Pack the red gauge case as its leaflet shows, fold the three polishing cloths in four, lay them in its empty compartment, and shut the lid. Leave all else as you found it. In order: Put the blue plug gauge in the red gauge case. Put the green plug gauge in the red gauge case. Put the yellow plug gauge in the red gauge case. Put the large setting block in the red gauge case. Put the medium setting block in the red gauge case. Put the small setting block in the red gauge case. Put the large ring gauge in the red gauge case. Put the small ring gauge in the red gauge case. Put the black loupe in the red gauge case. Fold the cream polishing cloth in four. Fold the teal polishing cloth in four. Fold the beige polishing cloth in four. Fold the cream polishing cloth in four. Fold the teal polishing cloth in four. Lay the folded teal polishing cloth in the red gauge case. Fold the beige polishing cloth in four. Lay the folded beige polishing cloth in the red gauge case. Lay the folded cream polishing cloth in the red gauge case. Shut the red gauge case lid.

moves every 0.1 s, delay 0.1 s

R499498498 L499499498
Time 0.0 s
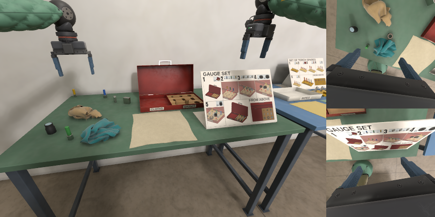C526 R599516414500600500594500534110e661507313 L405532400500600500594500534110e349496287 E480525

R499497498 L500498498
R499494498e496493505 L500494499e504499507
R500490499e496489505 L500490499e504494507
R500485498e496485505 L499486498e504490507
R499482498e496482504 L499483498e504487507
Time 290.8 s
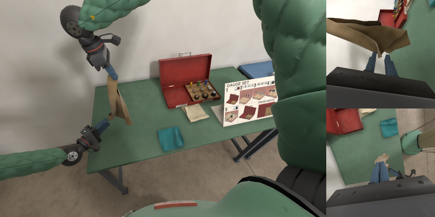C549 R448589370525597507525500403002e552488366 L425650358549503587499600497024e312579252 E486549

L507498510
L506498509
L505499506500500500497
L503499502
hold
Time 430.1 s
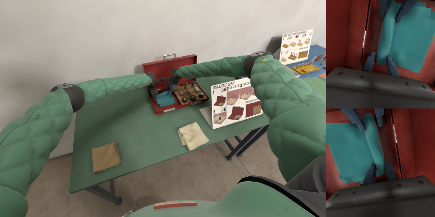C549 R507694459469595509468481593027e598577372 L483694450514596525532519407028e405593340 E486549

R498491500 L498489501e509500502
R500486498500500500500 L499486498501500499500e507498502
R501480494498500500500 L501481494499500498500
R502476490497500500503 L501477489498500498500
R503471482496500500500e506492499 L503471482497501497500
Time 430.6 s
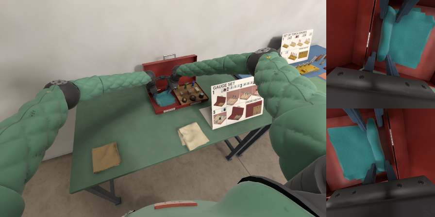C549 R507688457468594508468481593029e602573371 L483687449516595526532519407028e400588340 E486549

R503466475496499500500e509487499 L504466475497501496503
R504465468495499500500e514485496 L503466467496501495500
R504468463494500500504e516487494 L502468462496500495505
R505472461494500500500e517491493 L501472460496500496500
R504476463495500500500e514494494 L501477461496500497500e482496493
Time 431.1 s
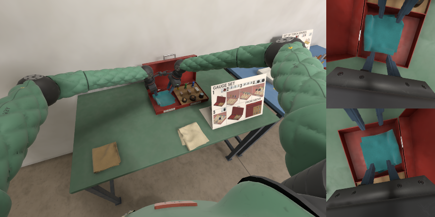C549 R509671441468595500467489594033e615560367 L485670432523595520533511406033e383580337 E486549

R502483471496500500500e508498496 L500484470497501497500e488497495
R501488480497499501500e502501499 L500489479
R500495489 L499496489499500499500
hold
hold
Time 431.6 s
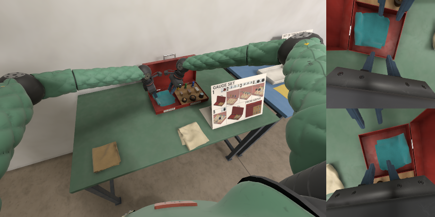C549 R510666432467594496467493594033e620558365 L485666423526595517533508406033e377577334 E486549

hold
hold
hold
L499497498
R499497497 L499497498
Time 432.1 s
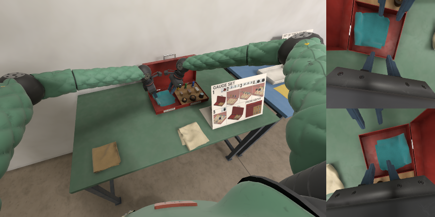C549 R510666432467594496467493594033e620558365 L485666423526595517533508406033e377577334 E486549

L499498498
hold
hold
R499498494 L496498493499500500503
R499497487500500499503 L493498486499500501505
R498495478 L487497477499500502500
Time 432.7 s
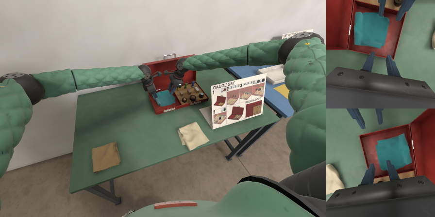C549 R510666430467594495467493594033e621557364 L484665421526595516533507406033e375577333 E486549

R498494470500500500505 L483496469498500503504
R498494462e507498496 L478496461497500503500
R498495457e507496496 L475497456496500504503
R495495456501500500500e505498497 L472498455496500504500
R494497458502500501503e505499497 L471501456496499504500
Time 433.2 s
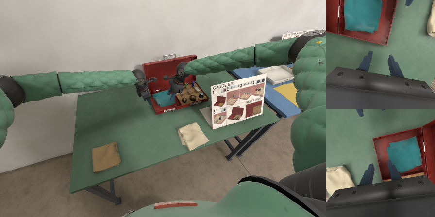C549 R509664412467594496467492594038e628554361 L473665403520597512533505406045e361573325 E486549

R491497460502500502500 L470503458497499504500
R490499460503500502500 L469504459497500504504e477499482
R489500461504500502500 L468505460497500503500e477498481
R489499461504500503500 L467505460497500503503e477497480
R489499461504499503500 L467505460497499504500
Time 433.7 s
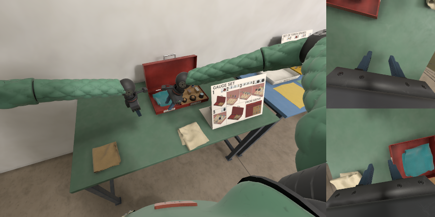C549 R505664392464593502468485594041e632553358 L457667381514599507533502406052e346570314 E486549

R488500461504499503503 L468505460498499504500
R488501461504500503500 L467506460498500504500
R488501460505500503505 L466506459497500504504e478499475
R488502461506499503500 L468507462497499503500e480498476
R488504460506499504500 L469509463498499503500e480499475
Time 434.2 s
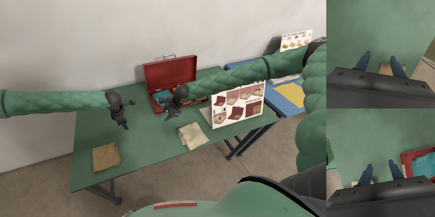C549 R499664372458590510468475591046e635560357 L439671360507600503534501406056e332569299 E486549

R488507458508500505500 L470511465498500503500
R488510456510499505500 L471512467
R488512456511499505500 L474514470499499502500
R487514455512499506503e494546494 L474516471499499502503
R487514455513499507500e493548492 L475516472
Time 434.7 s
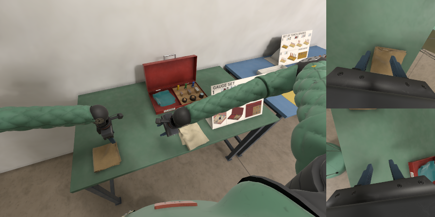C549 R492670350451583524470457585046e635581354 L424678343503600501536500407056e322570284 E486549

R488513454514499507500e491551489 L475517472499499501504
R489513456514499506500 L478515475
R490516457514499506500 L481514478500499502500
R493519458515499506500 L486514483e496503491
R495521458515500506500e489551478 L490512488
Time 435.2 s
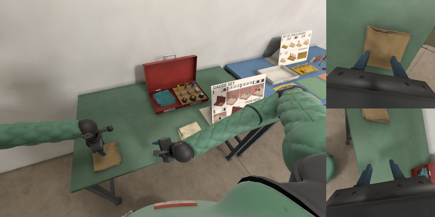C549 R487678326441569543475434571049e631610345 L412687331500600500537500407060e317573273 E486549

R497521461515500506500e488546477 L495510493
R498523462516500506500e488544476 L497511495
R498522467515500505500 L498510497
R497520471513500505500 L499509497
R496517479511500504500 L500508497
